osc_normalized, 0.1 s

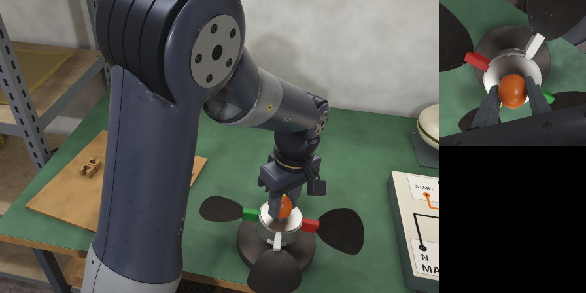R 433 -72 130, -2 0 -100, -91 42 1, 37. Base. Camera -50 -201 692, 66 38 -65, 51 -86 2

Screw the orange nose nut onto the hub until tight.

[0.000, 0.000, 0.000, -0.008, 0.001, -0.361, 0.38, 0.000, 0.000, 0.000]
